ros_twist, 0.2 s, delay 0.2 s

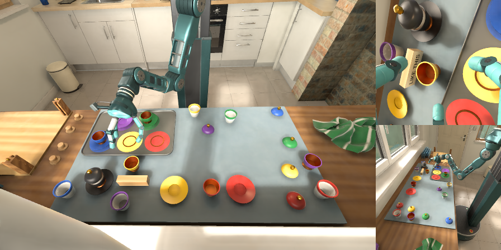R 568 -269 123, 52 -15 -84, -81 22 -54, 95, tips 0 -56 153, 48 28 153, -48 28 153. Base. Camera 947 -1 628, -66 -3 -75, -1 100 -4

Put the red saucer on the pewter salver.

twist: {linear: {x: 0.079, y: 0.221, z: -0.007}, angular: {x: 0.02, y: 0.04, z: 0.62}}
gripper: {position: 0.111}
thumb: {thumb_x: 0.000, thumb_y: -0.018, thumb_z: 0.000}
index: {index_x: 0.018, index_y: 0.008, index_z: 0.000}
middle: {middle_x: -0.013, middle_y: 0.007, middle_z: 0.000}
cmd_vel: {linear: {x: 0.000, y: 0.000}, angular: {z: 0.00}}
